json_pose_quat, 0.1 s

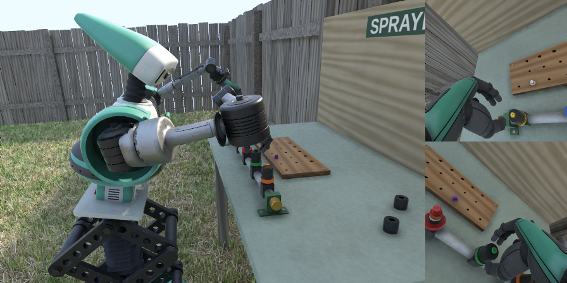R 459 58 139, 1 0 -100, 100 5 1, 40, tips 15 19 125, 24 74 126, 7 75 126, -10 40 65, -22 39 59. L 459 476 214, 0 -1 -100, -92 -38 0, 30, tips 15 -24 124, 24 -69 126, 6 -69 126, -10 -40 66, -22 -39 60. Base. Camera 217 -891 485, 9 95 -31, 99 -11 -5
{"right": {"position": [0.459, 0.058, 0.139], "rotation": [0.006, 0.691, 0.723, 0.004], "gripper": 0.040, "thumb": [0.015, 0.019, 0.125], "index": [0.024, 0.074, 0.126], "middle": [0.007, 0.075, 0.126], "ring": [-0.010, 0.040, 0.065], "little": [-0.022, 0.039, 0.059]}, "left": {"position": [0.459, 0.476, 0.214], "rotation": [0.003, 0.832, -0.555, 0.001], "gripper": 0.030, "thumb": [0.015, -0.024, 0.124], "index": [0.024, -0.069, 0.126], "middle": [0.006, -0.069, 0.126], "ring": [-0.010, -0.040, 0.066], "little": [-0.022, -0.039, 0.060]}, "base": [0.000, 0.000, 0.000]}

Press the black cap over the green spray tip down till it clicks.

{"right": {"position": [0.459, 0.058, 0.143], "rotation": [0.006, 0.690, 0.723, 0.003], "gripper": 0.041, "thumb": [0.014, 0.019, 0.125], "ring": [-0.010, 0.041, 0.066], "little": [-0.021, 0.039, 0.060]}, "left": {"thumb": [0.015, -0.025, 0.124], "little": [-0.021, -0.039, 0.060]}}
